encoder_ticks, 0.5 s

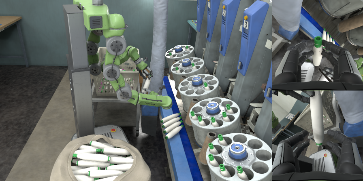R joints 13 -10 24 63 123 -137 74, 373 -30 686, -15 96 -23, 78 -3 -63, 52, tips 19 -34 146, 18 34 147, -18 35 146, -18 -33 146. L joints -17 -24 18 128 151 106 -84, 432 72 771, 53 -24 -82, 24 -88 41, 13, tips 18 15 145, 18 -14 145, -18 -18 146, -18 18 146. Torso joints 580. Base. Camera -262 -1367 1566, 33 80 -50, 93 -36 3
2191,1936,2321,2770,3447,494,2887,52,19,-34,146,18,34,147,-18,35,146,-18,-33,146,1856,1778,2256,3507,3763,3255,1087,13,18,15,145,18,-14,145,-18,-18,146,-18,18,146,580,0,0,2048

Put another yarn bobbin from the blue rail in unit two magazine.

2294,1917,2342,2857,3277,506,2924,52,19,-33,146,18,35,147,-18,34,146,-18,-33,146,1825,1863,2317,3516,3732,3253,1080,0,18,4,141,18,3,138,-18,4,137,-18,-3,137,578,0,0,2048
